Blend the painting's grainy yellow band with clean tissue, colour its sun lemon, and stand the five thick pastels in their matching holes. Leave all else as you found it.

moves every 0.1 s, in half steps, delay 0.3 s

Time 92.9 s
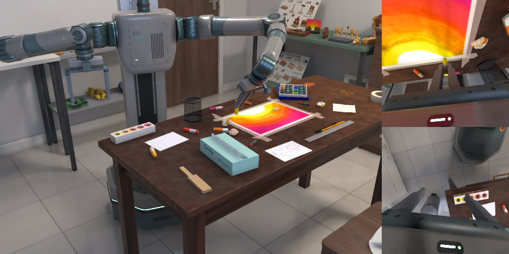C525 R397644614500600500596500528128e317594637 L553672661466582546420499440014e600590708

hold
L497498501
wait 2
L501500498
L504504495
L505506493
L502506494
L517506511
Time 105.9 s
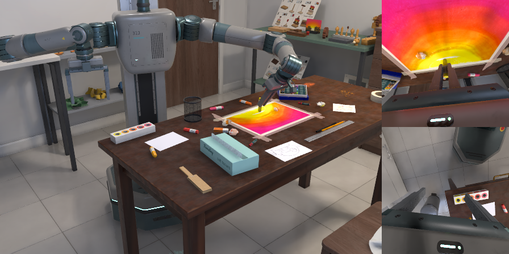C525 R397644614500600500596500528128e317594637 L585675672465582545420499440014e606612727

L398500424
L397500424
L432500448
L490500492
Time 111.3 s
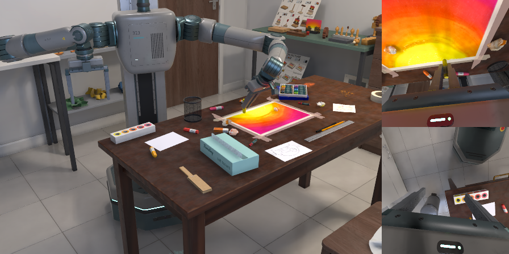C525 R397644614500600500596500528128e318594637 L558675663466582546420500441014e601615715

L586502565
L603502578
L606502580
L606502580
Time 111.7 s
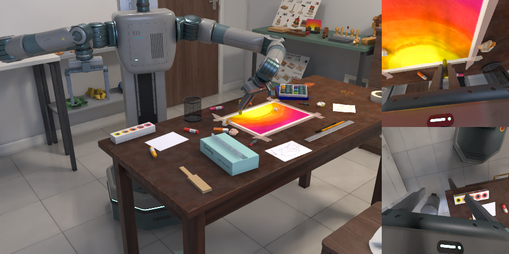C525 R397644614500600500596500528128e317594637 L561675665465582545420499440014e602615718

L606502580
L606502581
L607502580
L570502553
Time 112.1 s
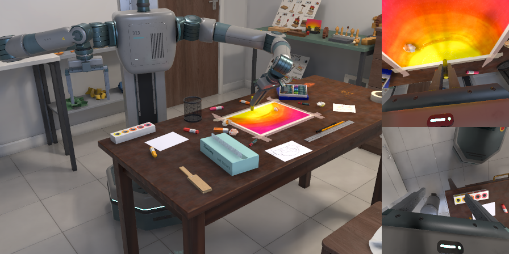C525 R397644614500600500596500528128e317594637 L577675677465582545420499440014e606613731

L507502505
L445504459
L405502429
L387502416
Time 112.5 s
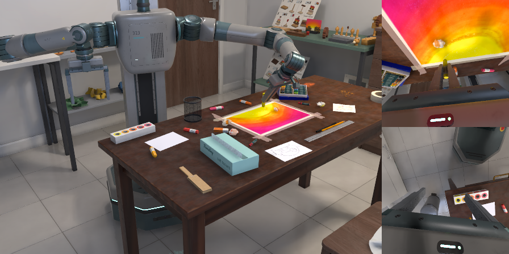C525 R397644614500600500596500528128e317594637 L589675686465582545420499440014e608611740

L379502415
L377502414
L377502414
L397500428
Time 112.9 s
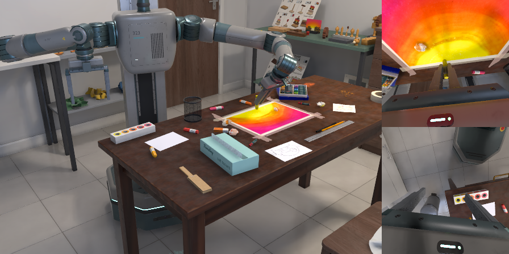C525 R397644614500600500596500528128e318594637 L574675674466582546419501441014e605615727

L431500452
L464500477
hold
hold
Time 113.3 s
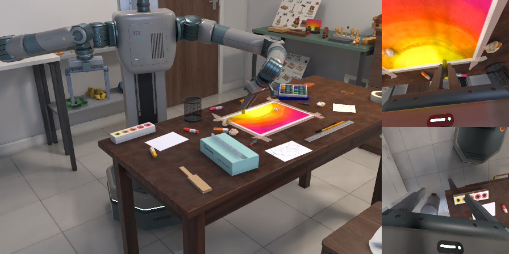C525 R397644614500600500596500528128e318594637 L558675662466582546419501441014e600619714

hold
hold
L484466496500496500500e502466488
L468432488500494500500e503436480
L441404475500490500500e497424463
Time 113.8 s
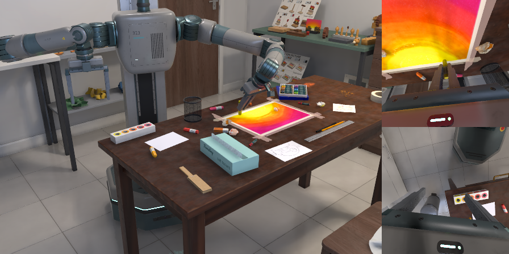C525 R397644614500600500596500528128e317594637 L556675661466582546420500440014e600619713

L416400463500488500500
L393412455502486501500
L379424447501486503500
L372438444501486503500e455484416
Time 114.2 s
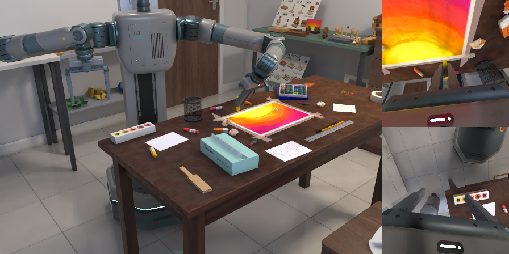C525 R397644614500600500596500528128e317594637 L551666658464582544422500438014e600609709

L368446443501486503500e448482412
L364454441501484503500e444486412
L362460440499484502500e439488412
L360468440499484502500e436490415
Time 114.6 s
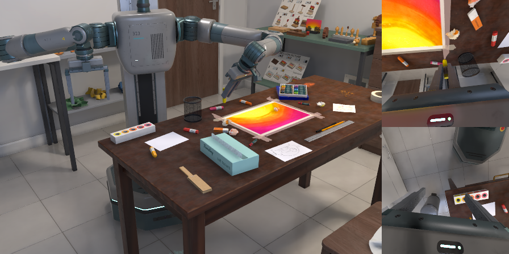C525 R397644614500600500596500528128e318594637 L532654650461582542427500432014e593606696

L361472438499484502500e429488412
L361476438499486502500
L360480440499486502500
L360486440499486502500
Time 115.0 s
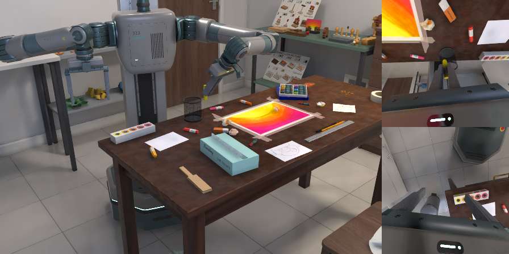C525 R397644614500600500596500528128e318594637 L510648640457581539433500426014e584603682

L360490440499484502500
L361494438499484502500
L361498438499484502500
L358502439499486502500
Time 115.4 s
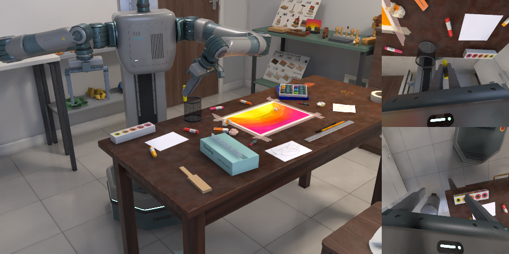C525 R397644614500600500596500528128e318594637 L488645629454581536438500421014e570603669

L360506440499486502500e386502435
L360514440499486502500e387502443
L362520440499484502500
L366530442499484502500
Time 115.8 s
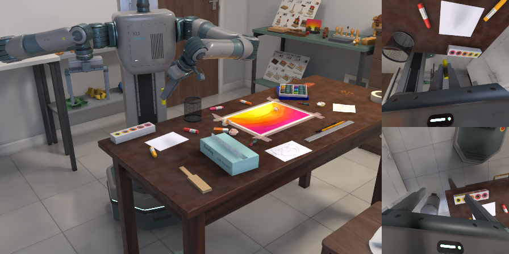C525 R397644614500600500596500528128e318594637 L465645619451581533445500417014e553604658

L374538443497484501500
L386546450497486501500
L403554456498488499500e402522477
L425558467498490499500e420524484
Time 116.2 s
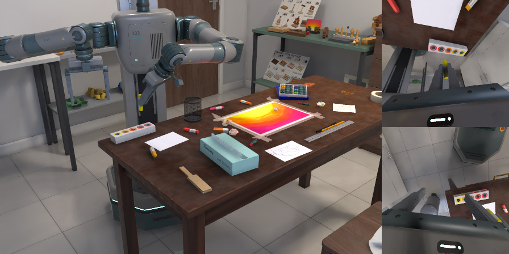C525 R397644614500600500596500528128e318594637 L443649609448580529452500413014e535605650

L445560477497490501500e445530492
L467556485e467532498
L483548494499494502500
L493532497
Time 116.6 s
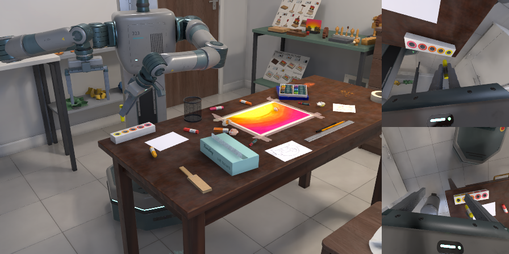C525 R397644614500600500596500528128e318594637 L428657602446580526457500410014e521609647

L497516501
hold
hold
hold
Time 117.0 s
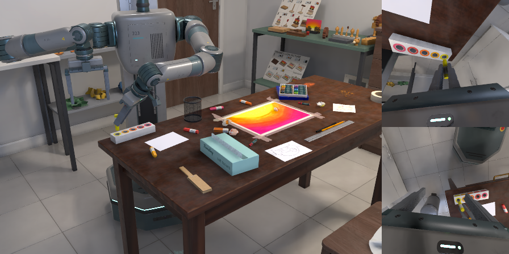C525 R397644614500600500596500528128e318594637 L425665600445580524460500408014e519613647

hold
hold
L503496503
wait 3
L501498503
L501502503
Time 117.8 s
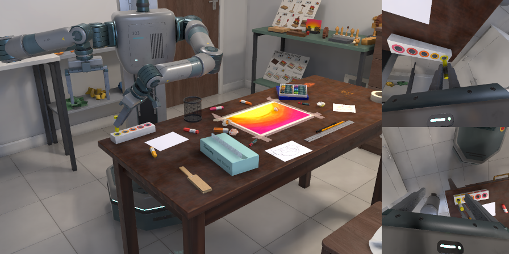C525 R397644614500600500596500528128e318594637 L425665601445580524460500408014e520613647

L501506503
L501510503
L501512503
L501512503
L503512503
L503514503
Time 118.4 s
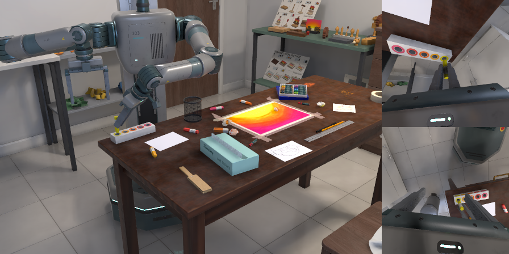C525 R397644614500600500596500528128e318594637 L425666601445580524460500408014e519614648

L503514503
L501514503
L501514503
L501514503
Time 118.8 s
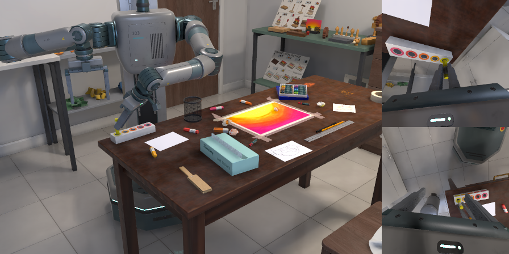C525 R397644614500600500596500528128e318594637 L425669601445580524460500408014e519615648

L501514503
L501514503
L501514503
L501512503
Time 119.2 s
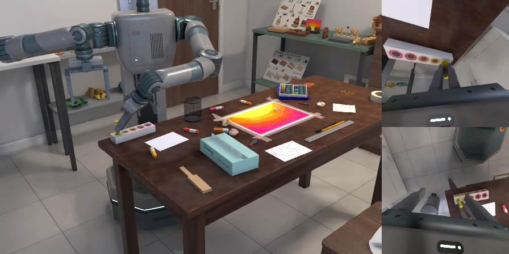C525 R397644614500600500596500528128e318594637 L425671601445580524460500408014e519617648

L501508503
hold
hold
L501502503500500500510
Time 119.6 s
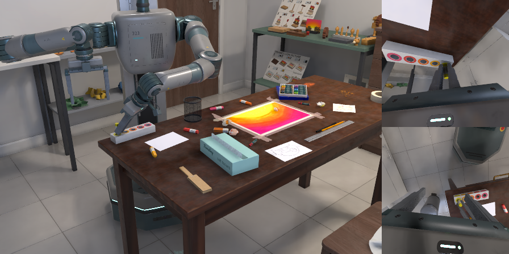C525 R397644614500600500596500528128e318594637 L425674601445580524460500408014e519618648

L501502503500500500509
L501500503
L501498503
R501498503 L509490499
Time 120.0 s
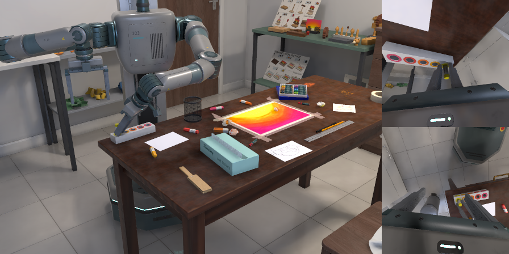C525 R397644614500600500596500528128e318594637 L425674601445580524460500408024e519619648

L527472491
L550452487e526472499
L576432493501502503500e550464504
L599424504502504505513e573466511
